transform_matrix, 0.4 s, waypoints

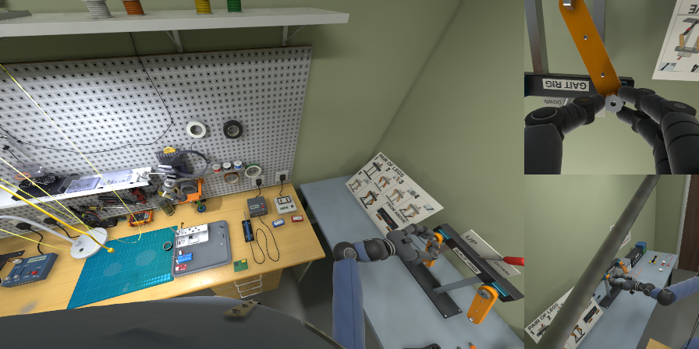R 614 -515 275, 48 -88 -5, 88 48 2, 15, tips 0 -20 176, 15 18 177, -15 18 178. Base. Camera 129 20 959, 65 22 -73, 32 -95 0
matrix: -0.006 0.878 0.478 0.614 0.057 0.477 -0.877 -0.515 -0.998 0.022 -0.053 0.275; gripper: 0.015; thumb: 0.000 -0.020 0.176; index: 0.015 0.018 0.177; middle: -0.015 0.018 0.178
base: 0.000 0.000 0.000

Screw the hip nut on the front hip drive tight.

matrix: 0.622 0.622 0.476 0.614 0.380 0.291 -0.878 -0.514 -0.685 0.727 -0.055 0.275; gripper: 0.001; thumb: 0.000 -0.010 0.172; index: 0.015 0.014 0.176; middle: -0.015 0.013 0.176
